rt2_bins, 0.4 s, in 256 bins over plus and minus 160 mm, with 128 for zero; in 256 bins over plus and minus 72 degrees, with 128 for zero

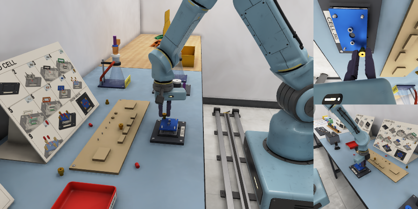R 479 -69 60, 0 1 -100, 97 23 1, 15. Base. Camera 382 765 459, 13 -91 -40, -99 -14 1

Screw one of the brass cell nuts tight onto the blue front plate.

0 127 124 128 128 128 42 237 128 128 128
